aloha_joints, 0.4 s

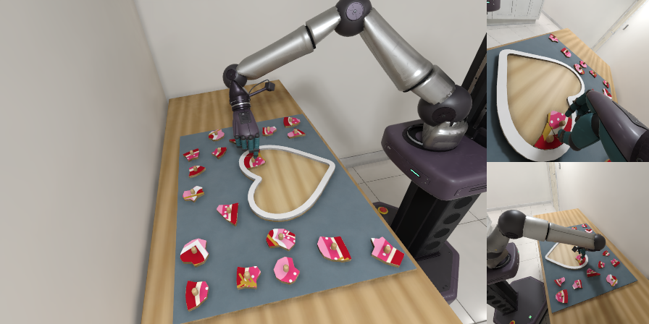R joints 40 51 29 66 13 79 -112, 575 -120 61, -1 1 -100, 0 100 1, 16, tips 15 25 125, 15 69 126, 6 45 69, -10 41 62, -22 40 56. Torso joints 565. Base. Camera 673 514 561, -7 -76 -64, -98 18 -11
[0.693, 0.893, 0.508, 1.161, 0.234, 1.381, -1.950, 0.17, 0.015, 0.025, 0.125, 0.015, 0.069, 0.126, 0.006, 0.045, 0.069, -0.010, 0.041, 0.062, -0.022, 0.040, 0.056, 0.565, 0.000, 0.000, 0.000]

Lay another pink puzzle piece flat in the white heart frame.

[0.906, 0.805, 0.499, 1.289, 0.213, 1.456, -2.131, 0.15, 0.015, 0.026, 0.125, 0.015, 0.068, 0.125, 0.006, 0.043, 0.074, -0.010, 0.042, 0.065, -0.022, 0.041, 0.057, 0.565, 0.000, 0.000, 0.000]
